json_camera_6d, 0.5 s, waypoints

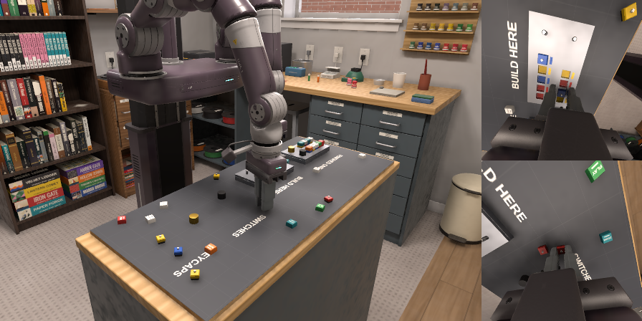R 55 98 805, 0 92 39, 51 34 -79, 14. L 79 -2 1005, 0 92 39, -76 -25 60, 24. Base. Camera 1283, 1 -92 -40
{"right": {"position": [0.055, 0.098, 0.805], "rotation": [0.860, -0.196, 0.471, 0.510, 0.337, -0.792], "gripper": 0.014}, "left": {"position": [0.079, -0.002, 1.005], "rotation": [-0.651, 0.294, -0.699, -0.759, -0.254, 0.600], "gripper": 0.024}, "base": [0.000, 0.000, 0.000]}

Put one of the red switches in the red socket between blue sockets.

{"right": {"position": [0.056, 0.061, 0.811], "rotation": [0.847, -0.206, 0.490, 0.532, 0.331, -0.779], "gripper": 0.000}, "left": {"position": [0.082, -0.036, 1.006], "rotation": [-0.718, 0.270, -0.641, -0.696, -0.281, 0.661], "gripper": 0.024}, "base": [0.000, 0.000, 0.000]}
